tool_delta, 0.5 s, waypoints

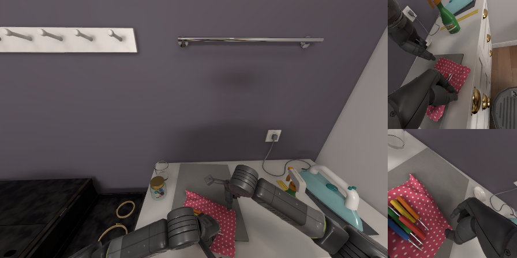R 141 517 346, -2 99 -17, 13 17 98, 17, tips 15 25 124, 15 69 125, 6 43 74, -10 40 66, -21 39 60. L 44 552 218, -7 99 -7, -72 -10 -69, 0, tips 13 -40 126, 18 -50 125, 6 -45 63, -10 -43 56, -22 -42 51. Base. Camera 821, 0 44 90, 100 0 0

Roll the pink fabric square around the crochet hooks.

R504534490498494458499t500500500i500500500m500500500r500501499l500500500 L500500500t503481494i502516493m500500500r500500500l501501501 B499500500
